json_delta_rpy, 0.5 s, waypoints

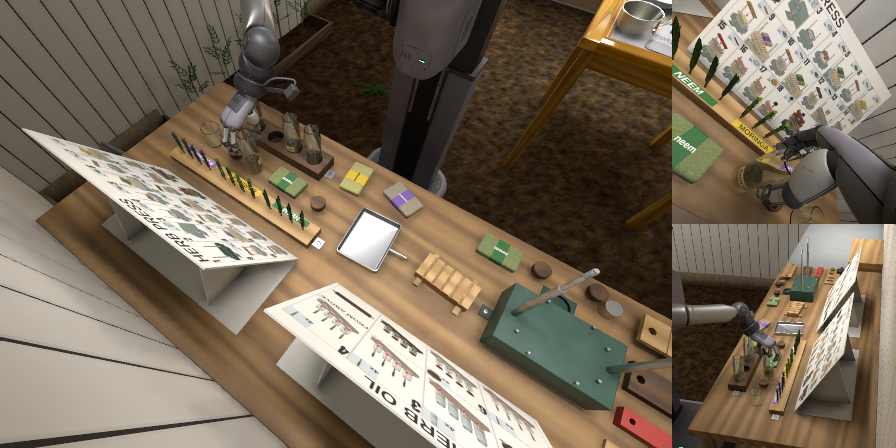R 552 -188 94, 0 0 -100, 98 -17 0, 44, tips 12 11 105, 20 67 106, 5 68 106, -9 34 55. Base. Camera 863 277 652, -40 -28 -87, -58 82 0

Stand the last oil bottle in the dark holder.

{"arm": {"position": {"x": 0.1, "y": 0.0, "z": 0.1}, "grip": 0.22, "thumb": {"thumb_x": 2.0, "thumb_y": 26.7, "thumb_z": -6.1}, "index": {"index_x": -1.6, "index_y": -15.0, "index_z": -2.7}, "middle": {"middle_x": 0.0, "middle_y": -14.8, "middle_z": -3.7}, "ring": {"ring_x": 0.0, "ring_y": 0.0, "ring_z": -2.0}}, "base": {"forward": 0.0, "left": 0.1, "turn_left": 0.0}}
